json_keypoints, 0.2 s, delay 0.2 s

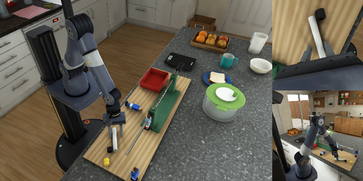R 471 -114 27, 20 -22 -95, -74 -67 0, 44. Base. Camera 894 -537 899, -42 60 -69, 82 58 1
{"arm": {"points": [447.4, -88.1, 141.5, 495.3, -92.7, 26.9, 447.6, -136.1, 26.8]}, "base": [0.0, 0.0, 0.000]}

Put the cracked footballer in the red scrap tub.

{"arm": {"points": [445.6, -83.8, 155.0, 493.4, -88.6, 40.4, 445.6, -131.8, 40.3]}, "base": [0.1, 0.0, 0.000]}
